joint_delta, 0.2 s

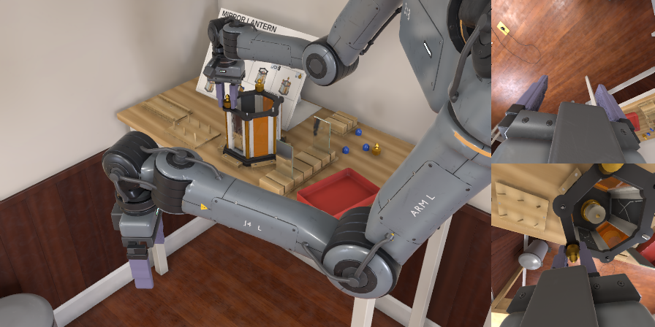R joints 19 16 39 64 17 -89 44, 417 -612 175, 0 0 -100, -98 22 0, 26. L joints 16 -6 -22 85 2 -103 20, 496 64 247, 0 0 -100, 0 -100 0, 94. Torso joints 656. Base. Camera 282 712 917, 6 -81 -58, -100 -5 -3

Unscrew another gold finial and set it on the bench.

R491508518503359498327474 L500500499499500500500500 B500500500
